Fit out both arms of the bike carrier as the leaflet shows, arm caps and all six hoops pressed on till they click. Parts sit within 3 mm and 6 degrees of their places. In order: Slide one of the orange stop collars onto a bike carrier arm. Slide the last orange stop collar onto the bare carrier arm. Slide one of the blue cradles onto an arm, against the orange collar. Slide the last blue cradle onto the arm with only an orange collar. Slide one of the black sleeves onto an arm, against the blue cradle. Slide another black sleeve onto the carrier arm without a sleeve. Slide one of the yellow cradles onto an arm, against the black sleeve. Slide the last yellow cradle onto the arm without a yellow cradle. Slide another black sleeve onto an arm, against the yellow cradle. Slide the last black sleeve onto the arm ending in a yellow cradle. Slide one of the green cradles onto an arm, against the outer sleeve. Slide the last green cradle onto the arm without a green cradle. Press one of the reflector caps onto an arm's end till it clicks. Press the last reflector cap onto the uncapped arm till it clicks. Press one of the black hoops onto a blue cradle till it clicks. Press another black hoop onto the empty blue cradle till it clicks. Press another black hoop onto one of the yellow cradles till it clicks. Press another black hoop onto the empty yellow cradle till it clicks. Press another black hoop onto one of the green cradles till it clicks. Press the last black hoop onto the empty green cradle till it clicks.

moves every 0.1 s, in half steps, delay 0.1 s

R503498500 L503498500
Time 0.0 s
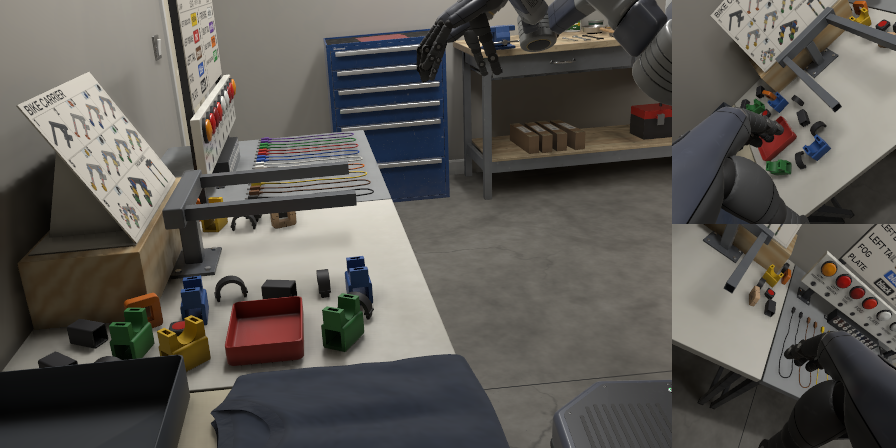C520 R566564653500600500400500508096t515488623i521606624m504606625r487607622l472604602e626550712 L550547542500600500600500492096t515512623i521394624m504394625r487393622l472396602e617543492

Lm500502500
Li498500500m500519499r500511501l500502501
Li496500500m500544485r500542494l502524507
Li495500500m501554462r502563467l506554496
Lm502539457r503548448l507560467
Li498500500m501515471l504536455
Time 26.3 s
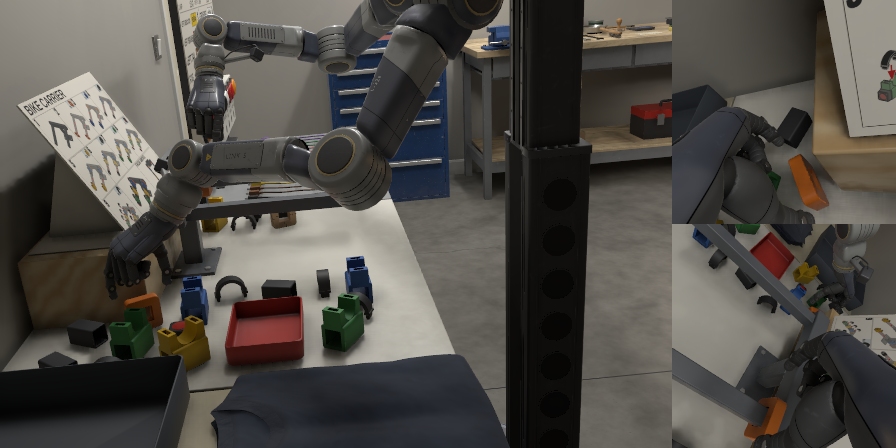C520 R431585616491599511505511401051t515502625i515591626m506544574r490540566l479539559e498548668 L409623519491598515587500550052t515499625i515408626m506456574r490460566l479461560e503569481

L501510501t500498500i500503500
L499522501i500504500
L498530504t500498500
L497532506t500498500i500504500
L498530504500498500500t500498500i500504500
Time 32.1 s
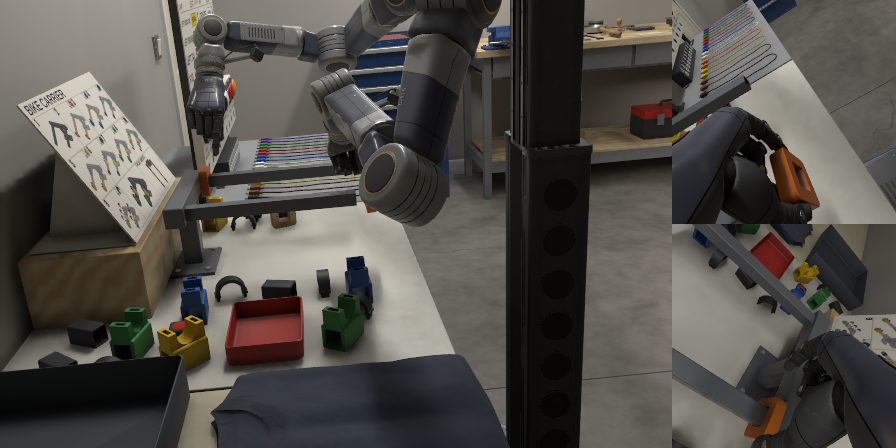C520 R431585616491599510505511401051t515502625i515591626m506544574r490540566l479539559e498548668 L509602569518598502506501400036t516491625i516424625m506455563r490457556l478458551e520573470

L501500499
hold
hold
L500500497498500504500
L497500497500500508500
L496500496501500510500
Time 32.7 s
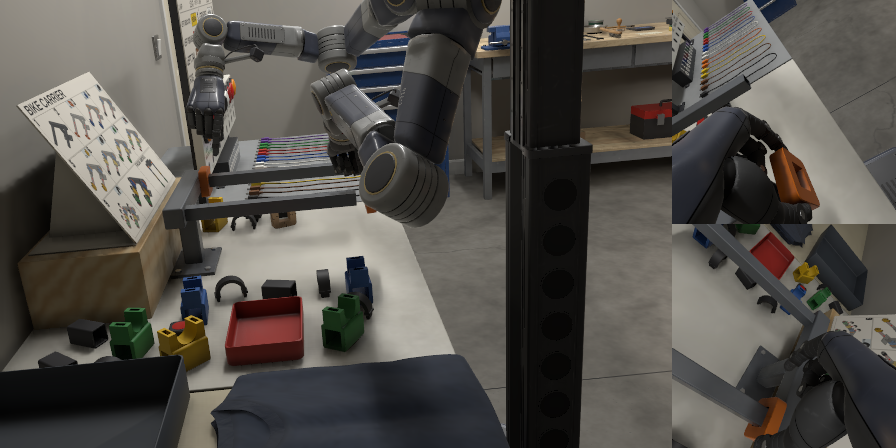C520 R431585616491599511505511401051t515502625i515591626m506544574r490540566l479539559e498548668 L508602569516599501506500400036t516491625i516424625m506455563r490457556l478458551e520573470

L496500496500500508500
L493500496500500506500
L490500498
L487500498
L487498498
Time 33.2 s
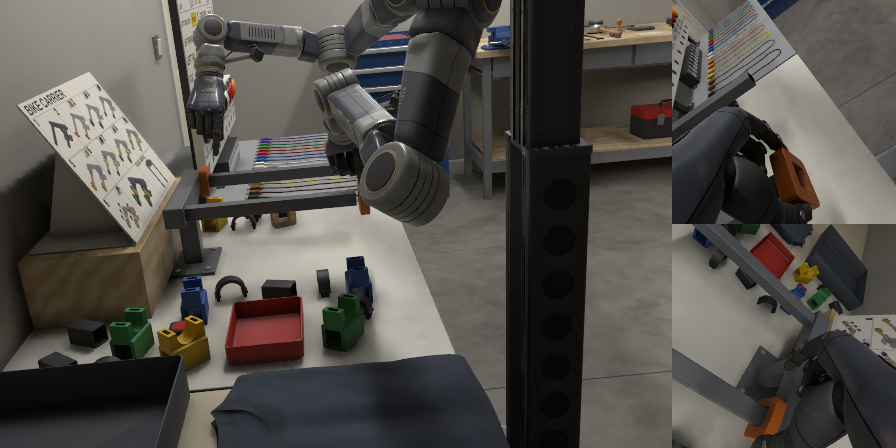C520 R431585616491599511505511401051t515502625i515591626m506544574r490540566l479539559e498548668 L506602568511599502506501400036t516491625i516424625m506455563r490457556l478458551e520572469

L487498498
L490500498
hold
hold
hold
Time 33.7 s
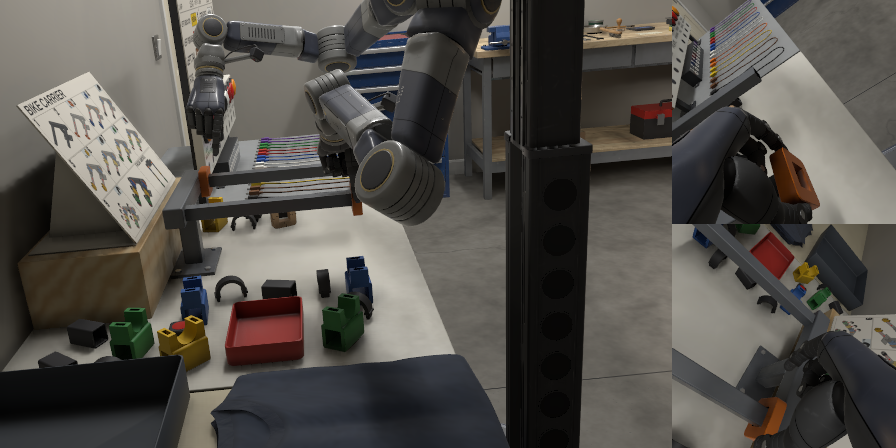C520 R431585616491599511505511401051t515502625i515591626m506544574r490540566l479539559e498548668 L503602568511599502506501400036t516491625i516424625m506455563r490457556l478458551e519572470

L487498498
L468498497
L444500495
L422500493
L412498494
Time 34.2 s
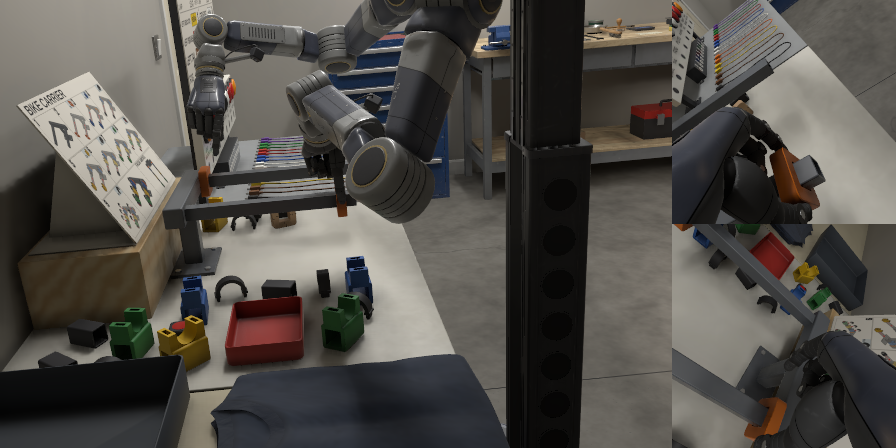C520 R431585616491599511505511401051t515502625i515591626m506544574r490540566l479539559e498548668 L491602567511599501506501400036t516491625i516424625m506455563r490457556l478458551e513570471

L410498494
L411500493
L411500493
L411498493
L410498494e451470521
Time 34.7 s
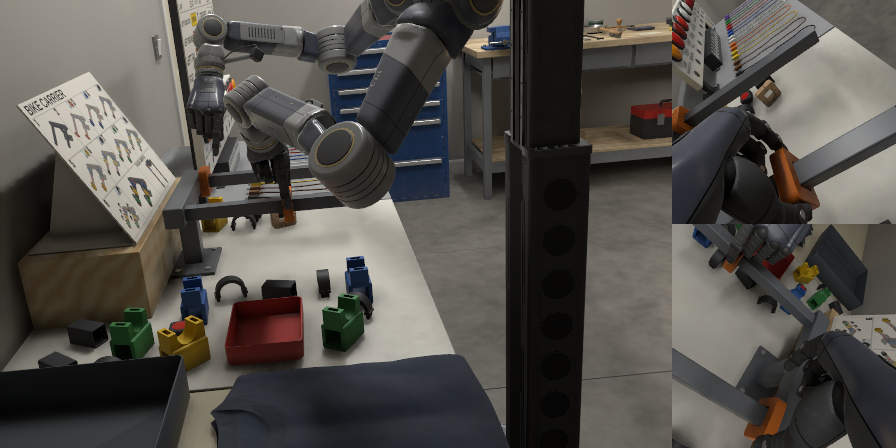C520 R431585616491599511505511401051t515502625i515591626m506544574r490540566l479539559e498548668 L465602566511599502506501400036t516491625i516424625m506455563r490457556l478458551e501564476

L410498494e451468524
L411498493e454470530
L411500493e456470535
L411500493e456468541
L414498493e457468545
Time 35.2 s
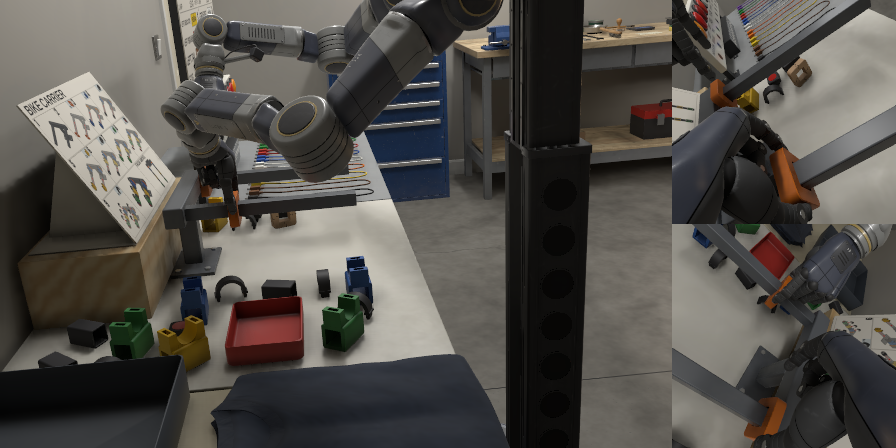C520 R431585616491599511505511401051t515502625i515591626m506544574r490540566l479539559e498547668 L440603564511599502506501400036t516491625i516424625m506455563r490457556l478458551e488555484

L421498494e460468548
L441498495e469472540
L461498496
L477498496
L489498497
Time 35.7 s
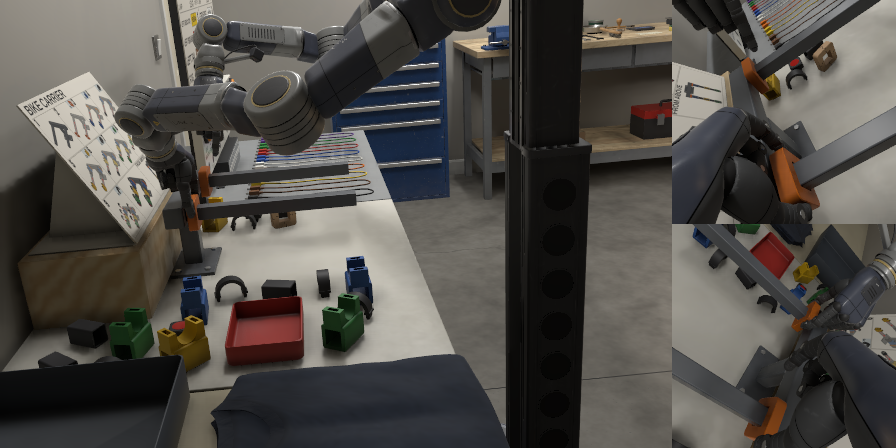C520 R431585616491599510505511401051t515502625i515591626m506544574r490540566l479539559e498548668 L424602564511599502506501400036t516491625i516424625m506455563r490457556l478458551e481549494

L494498497
hold
hold
hold
L503500497t500488499i500512498
Lt499500500i499500500
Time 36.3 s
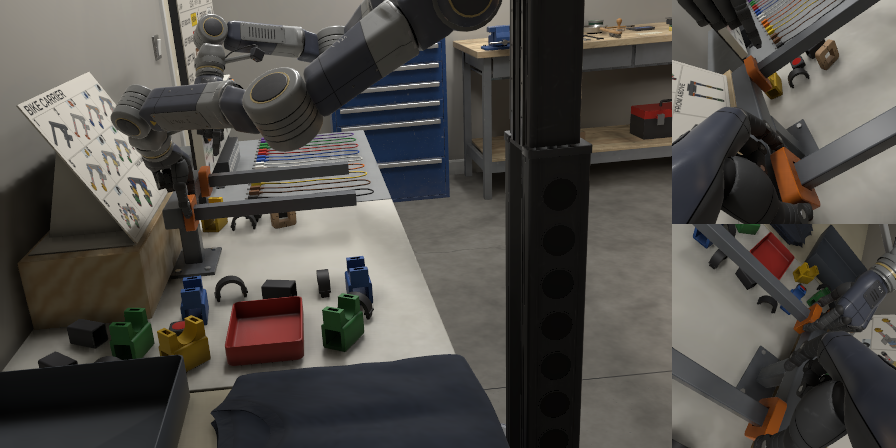C520 R431585616491599510505511401051t515502625i515591626m506544574r490540566l479539559e498548668 L424602564511599502506501400036t517491625i517424625m506455563r490457556l478458551e481549495

L504498499t500501500i500499500
Lt500502500i500497500
Lt501503500i501497500
Lt500507500i500490500m500501503r500501502l500501501
Lt499507500i499488500m500500506r500504504l501503503
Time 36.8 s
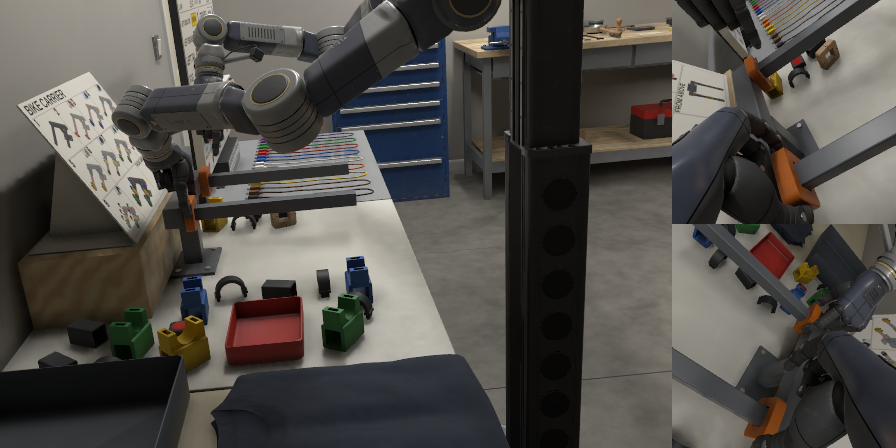C520 R431585616491599510505511401051t515502625i515591626m506544574r490540566l479539559e498548668 L424602564511599502506501400043t517495625i517419626m506455563r490457556l478458551e481549494

Lt499502500m500500506r500501505l500501504
L504498496t499499500m500500506r500501503l500501503
Lm500501505r500499504l501501505
Lt499499500r500499504
Lm500500502r500499503l501500504
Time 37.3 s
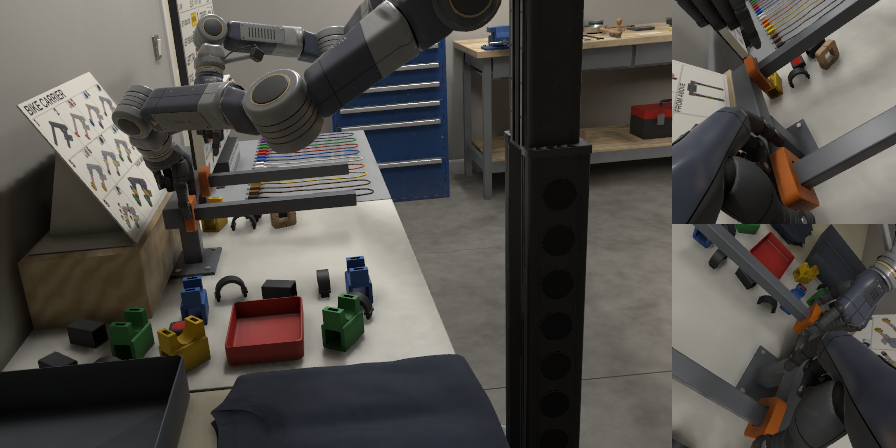C520 R431585616491599510505511401051t515502625i515591626m506544574r490540566l479539559e498548668 L424602563511599502506501400051t516498625i515409626m506457573r490459562l479461557e481549494

Lr500500502
Lr500501501l500500501
Rt500504500i500496500 L503490500r500501501
L501472499
Rt500504500i500496500 L502446496r500501501
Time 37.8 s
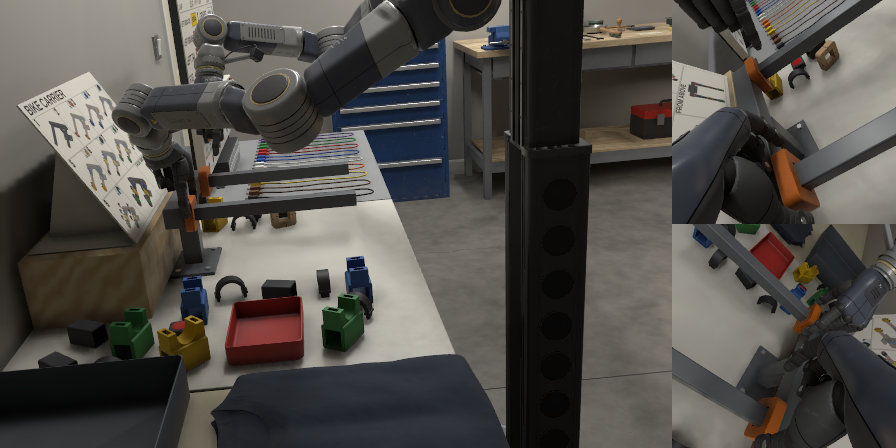C520 R431585616491599510505511401046t515505625i515588626m506544574r490540566l479539559e498548668 L424600563511599502506501400051t515498625i515408626m506456574r490459565l479461560e481548493

Rt500503500i500497500 L502420493
R500498489500502500500t500510500i500490500m500500498r500501498l500500498 L502400487500496500500e488458478
R500498473501508501500t500502500i500498500m500499500r500501500l500500501 L504394480500486500500e491456467
R496500446500518503500t500498500i500503500m500500501r500500501l500500501 L505402470499476501500e500462456
R491500420501528504500m500500501 L508412459499468501500e510474449
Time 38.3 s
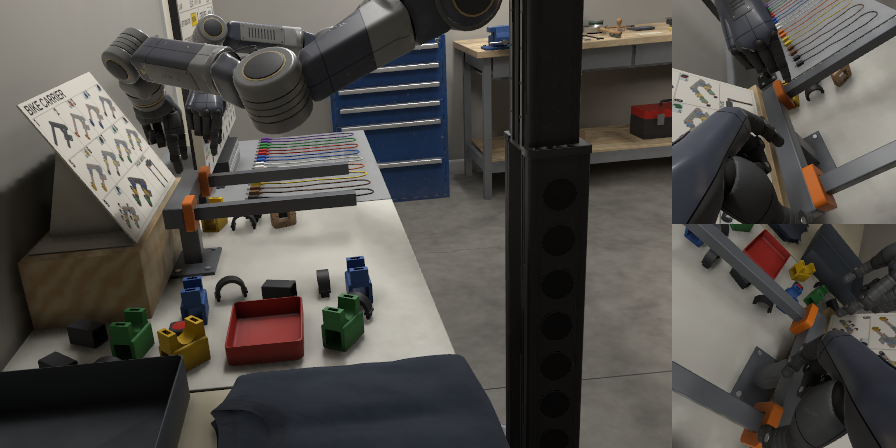C520 R430585610491599511498511401039t515510625i515584626m506543574r490540566l479539560e497548667 L424575560509600502516500401051t515498625i515408626m506456574r490460566l479461560e479539485

R489502406501534504500 L513432444499464501500e519482441
R489502403500536506500 L517456430499462501500
R491504405500536508500 L521478423497462500500
R492508409501538507500 L521492423497464500500
R494510415500538506500 L521500423499464501500
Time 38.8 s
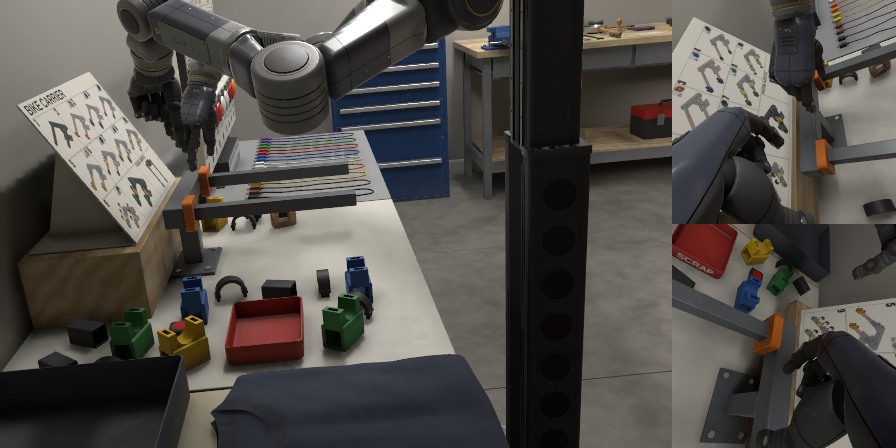C520 R427587585491598516464511407043t515507625i515586626m506544574r490540566l479539560e489551657 L428564541507600503549499413051t515498625i515408626m506456574r490460566l479461560e489538467

R494512418498538507500e468504454 L520502424499464501500
R496516419500538508500e466502446 L520504427497462500500e551508452
R496518419501538507500e467504438 L521504429496462501500e550506456
R497522421500538506500e468508431 L521506429496464501500e552510462
R500524424500538506500e473508427 L520508427499464501500e552512468
